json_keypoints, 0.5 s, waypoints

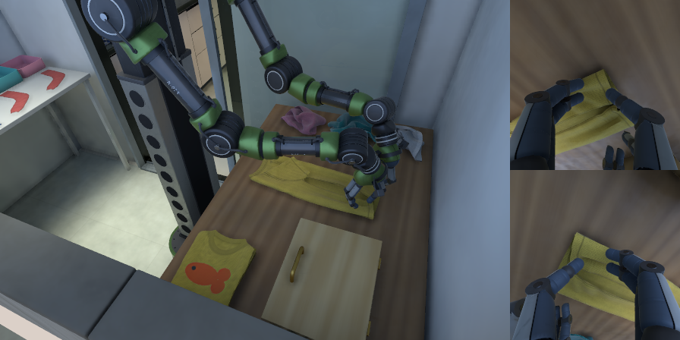R 641 -41 62, -3 -2 -100, -79 -61 3, 31, tips 0 -25 145, 12 23 147, -12 23 146. L 659 79 54, -4 2 -100, 79 -61 -5, 31, tips 0 24 145, 12 -24 146, -12 -23 146. Base. Camera 704 -719 813, -39 61 -69, 87 48 -7
{"right": {"points": [645.0, -39.4, 181.8, 661.7, -25.5, 61.0, 621.0, -56.9, 62.8], "thumb": [0.0, -25.1, 145.4], "index": [11.5, 23.5, 146.6], "middle": [-11.5, 23.5, 146.4]}, "left": {"points": [664.5, 75.8, 174.0, 679.4, 63.1, 52.9, 639.1, 94.3, 55.4], "thumb": [0.0, 24.4, 145.1], "index": [11.5, -24.1, 146.4], "middle": [-11.5, -23.4, 146.3]}, "base": [0.0, 0.0, 0.000]}

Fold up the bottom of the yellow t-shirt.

{"right": {"points": [668.9, -31.5, 143.9, 684.7, -21.9, 22.7, 641.3, -47.2, 25.5], "thumb": [0.0, -24.5, 145.4], "index": [11.5, 23.2, 146.6], "middle": [-11.5, 23.2, 146.4]}, "left": {"points": [667.1, 69.6, 144.3, 683.5, 60.5, 23.1, 640.5, 85.6, 25.7], "thumb": [0.0, 24.3, 145.7], "index": [11.5, -22.9, 146.9], "middle": [-11.5, -23.3, 146.9]}}
